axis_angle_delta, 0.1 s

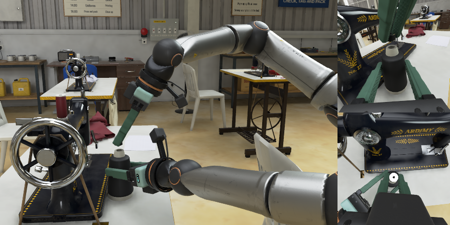R 588 -323 145, 48 -13 -87, -27 -96 0, 20. L 587 -317 71, 51 -83 -23, -85 -52 -1, 51. Camera 611 427 383, -18 -96 -23, -98 18 0

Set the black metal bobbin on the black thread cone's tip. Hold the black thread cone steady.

right position: -0.2 0.1 -0.7; gripper: 1.8
left position: 0.0 0.0 0.0; rotation: -0.57 -0.82 0.07 0.1; gripper: 4.5
